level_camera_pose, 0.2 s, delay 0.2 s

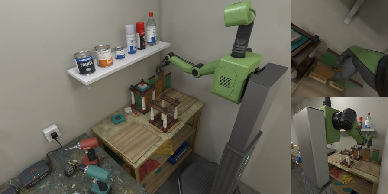R 97 809 1468, 3 100 -3, -67 4 74, 25, tips 15 27 124, 23 67 125, 6 67 125, -10 40 66. Base. Camera 1067, -3 58 81, 100 5 0
R524702617503600497433504574025t500500500i500500500m500500500r500500500 B500500500

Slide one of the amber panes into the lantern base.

R521707614504600498429504570025
